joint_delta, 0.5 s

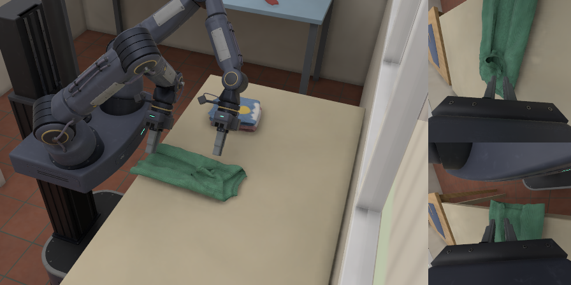R joints -31 56 26 113 -46 82 96, 266 -47 49, -4 -61 -79, 1 79 -61, 19. L joints 14 47 30 102 -1 33 7, 469 3 64, 0 -66 -75, 1 75 -66, 15. Torso joints 490. Base. Camera 802 -975 996, -25 71 -65, 94 35 2

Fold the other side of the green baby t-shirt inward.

R538425536530512457468500 L461450468492483548543500
